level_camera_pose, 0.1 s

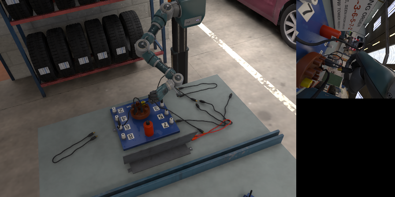R -104 1117 1205, -94 32 15, -17 -5 -98, 2, tips 13 36 105, 20 60 107, 7 45 62, -10 43 56, -22 42 51. Base. Camera 1283, -6 68 73, 100 9 0
R474779551406532515483495402002t500500500i500500500m500500500r500500500l500500500 B500500500

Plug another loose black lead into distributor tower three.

R468782551406530517479492402000t506516491i502484490m500499501l501499501
